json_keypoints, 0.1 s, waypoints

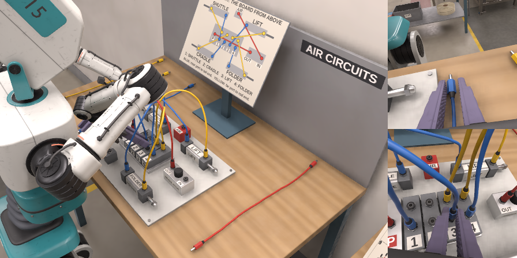R 392 9 88, 64 -19 -74, -30 -95 -1, 13. L 278 310 7, -81 3 -58, 4 100 0, 22. Base. Camera -70 -924 1000, 45 62 -64, 81 -59 0
{"right": {"points": [314.9, 32.8, 177.4, 396.6, 25.0, 88.3, 386.9, -6.2, 88.1]}, "left": {"points": [376.2, 306.8, 76.3, 279.2, 331.2, 6.7, 277.7, 289.5, 6.7]}, "base": [0.0, 0.0, 0.000]}

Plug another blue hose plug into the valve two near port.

{"right": {"points": [316.0, 32.5, 176.9, 394.1, 18.9, 86.3, 388.3, -0.3, 86.4]}, "left": {"points": [376.3, 306.7, 75.6, 279.3, 320.1, 5.5, 278.6, 300.2, 5.5]}}
